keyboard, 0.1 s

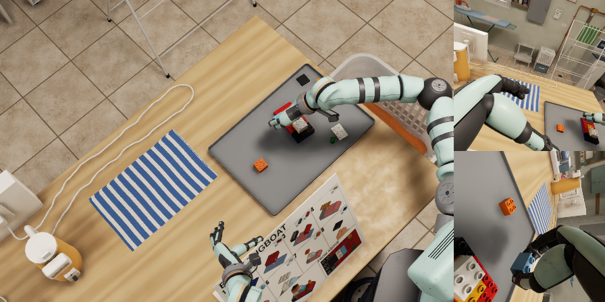R 41 1607 785, -26 88 39, -83 0 -55, 26, tips 13 21 104, 18 59 105, 4 60 105. L -72 1338 367, 43 53 74, 90 -19 -39, 81, tips 13 10 103, 18 -89 104, 3 -90 105. Base. Camera 1701, -7 92 39, 100 8 0

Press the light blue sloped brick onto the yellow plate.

R> d11 f5 w7 x15
